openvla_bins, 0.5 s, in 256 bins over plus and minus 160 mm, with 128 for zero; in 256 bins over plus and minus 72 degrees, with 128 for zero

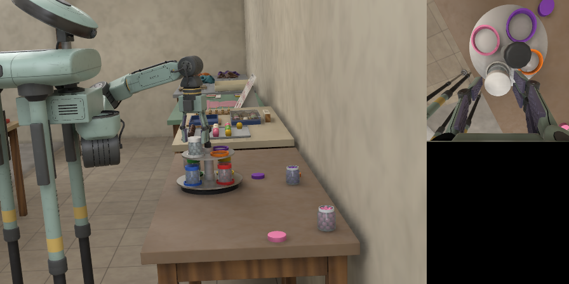R -64 -15 1853, 5 98 20, 93 3 -37, 62. Base. Camera 539, -5 -98 -20

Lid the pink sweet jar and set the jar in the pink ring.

128 110 124 128 128 128 132 128 128 128
